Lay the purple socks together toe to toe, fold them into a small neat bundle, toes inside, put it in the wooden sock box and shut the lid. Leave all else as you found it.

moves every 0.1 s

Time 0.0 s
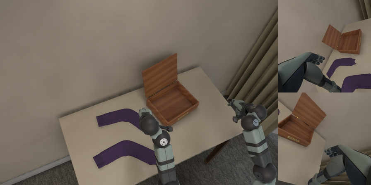C557 R625762397500600500487500599081t513490603i518589604m503590605r489590602e640751320 L512739369500600499513499401081t513510603i518411604m503411605r489410602e535749303

R500500499 L500500498
R500499499 L500498498
R500495498e500496501 L501495499e500497502
R500490498e501491501 L501491499e501490500
R501486498e501486501 L501486498e501486500
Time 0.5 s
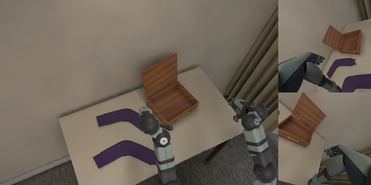C557 R625760397500600500487500599081t513490603i518589604m503590605r489590602e640749320 L512737369500600499513499401081t513510603i518411604m503411605r489410602e535747303

R501483499e501483502 L500482498e500483501
R500479499e499481502 L500478499e499482504
R500475499e497481503 L500475499e498485510
R500474499e497481503 L500475499e498486512
R500476499e498481502 L500477499e498483508
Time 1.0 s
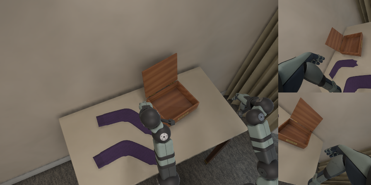C557 R625748397500600500487500599081t513490603i518589604m503590605r489590602e639739320 L512725369500600499513499401081t513510603i518411604m503411605r489410602e533738305

R501479498e500481502 L501478498e499481503
R501479498e500481502 L501479498e500481502
R501479498e500481502 L501479498e500481502
R501480499e501481501 L500480498e501480500
R500480499e500481501 L500480499e500481502
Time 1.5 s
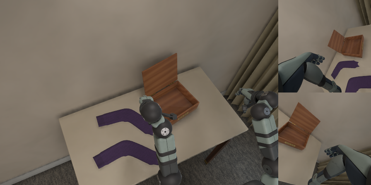C557 R625736398500600500487500599081t513490603i518589604m503590605r489590602e638727320 L512712369500600499513499401081t513510603i518411604m503411605r489410602e533727306

R500480498e500481501 L501480499e501480501
R501479498e500481502 L501479498e500481502
R501479498e501481502 L501479498e500480501
R500479499e500481502 L500479498e500481502
R500480499e501480501 L500480498e501480501
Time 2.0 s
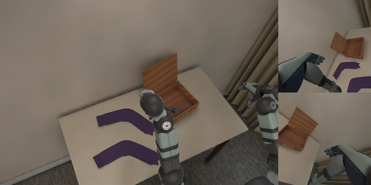C557 R625724397500600500487500599081t513490603i518589604m503590605r489590602e638716320 L512700369500600499513499401081t513510603i518411604m503411605r489410602e533716306

R501480498e500480502 L500480498e500480502
R501478498e500481502 L501478498e499481503
R500478499e500481502 L501478498e499482503
R500481498e501481501 L500481499e501479499
R500480498e500481502 L500480499e501480501
